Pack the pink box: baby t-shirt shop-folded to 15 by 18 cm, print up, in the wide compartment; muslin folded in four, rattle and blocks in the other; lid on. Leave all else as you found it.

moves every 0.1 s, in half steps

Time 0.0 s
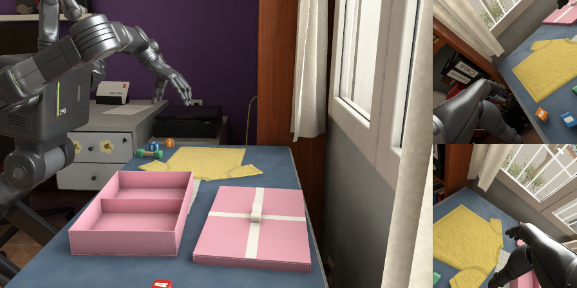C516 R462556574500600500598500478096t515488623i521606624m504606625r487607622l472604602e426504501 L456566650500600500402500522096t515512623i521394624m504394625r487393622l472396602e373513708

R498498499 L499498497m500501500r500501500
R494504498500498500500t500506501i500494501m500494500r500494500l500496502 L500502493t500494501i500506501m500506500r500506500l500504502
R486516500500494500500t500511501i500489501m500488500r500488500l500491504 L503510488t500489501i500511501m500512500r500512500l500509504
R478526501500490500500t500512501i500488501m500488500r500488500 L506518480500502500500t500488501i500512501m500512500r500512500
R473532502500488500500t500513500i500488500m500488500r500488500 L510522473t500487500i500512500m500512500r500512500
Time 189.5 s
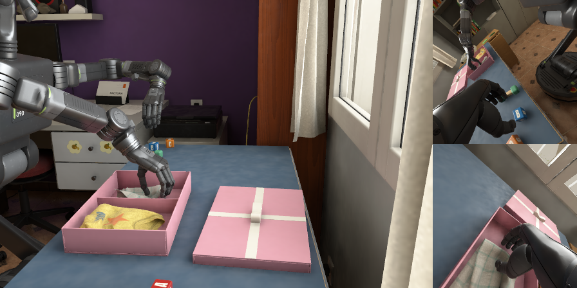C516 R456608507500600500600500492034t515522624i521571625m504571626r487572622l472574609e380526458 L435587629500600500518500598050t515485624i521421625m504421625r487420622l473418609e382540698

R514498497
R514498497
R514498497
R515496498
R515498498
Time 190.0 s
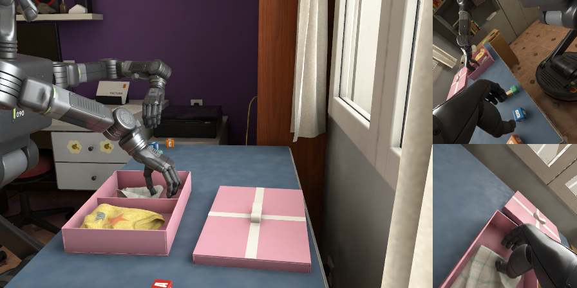C516 R461608507500600500600500492034t515522624i521571625m504571626r487572622l472574609e382526460 L435587629500600500518500598050t515485624i521421625m504421625r487420622l473418609e382540698

R514498497
R511498497
R509498496
R508498498
R504490498
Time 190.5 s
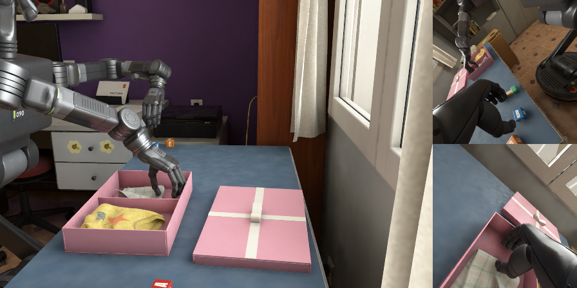C516 R464608506500600500600500492033t515522624i521571625m504571626r487572622l472574609e384527462 L435587629500600500518500598050t515485624i521421625m504421625r487420622l473418609e382540698

R500480500m500501500
R495466497
R494458494
R493450493
R492452495
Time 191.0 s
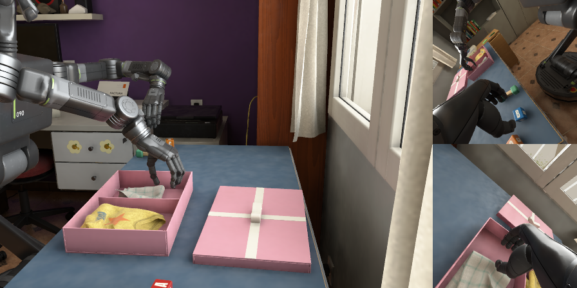C516 R463598506500600500600500492034t515522624i521571625m504571626r487572622l472574609e382522460 L435587629500600500518500598050t515485624i521421625m504421625r487420622l473418609e382540698

R494468494e494478501
R498488496e500486504
Re504498505
hold
hold
Lt500503501i501496501m500498500r500501499
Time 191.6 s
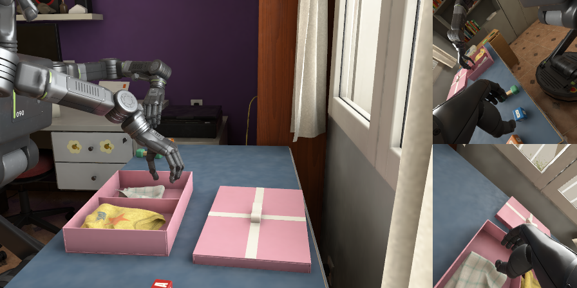C516 R463596505500600500600500492034t515522624i521571625m504571626r487572622l472574609e381519460 L435587629500600500518500598050t515485624i521421625m504421625r487420622l473418609e382540698

Lt500511501i501487502m501492501r500514494l501507500
Lt500520500i502483501m502483501r502534476l504528493
Lt500522498i502480498m502478500r502536458l506542472
Lt500516498i502486498m502482499r500523457l505532456
Lr501506471l501513463
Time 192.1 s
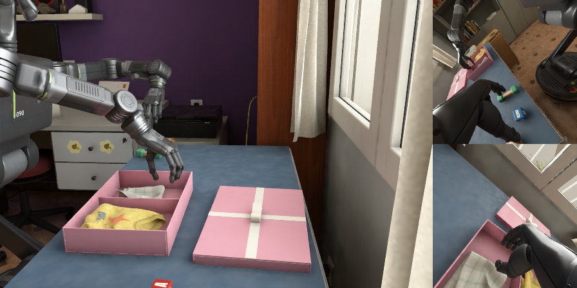C516 R463596505500600500600500492034t515522624i521571625m504571626r487572622l472574609e381519460 L435587629500600500518500598096t515509624i523396625m506397626r489460580l478461581e382540698

Lr501500490l500500481
Lr501500498l501500496
Lr500500498l501500498
Lr500499497
Ll500500498
Ll500500498
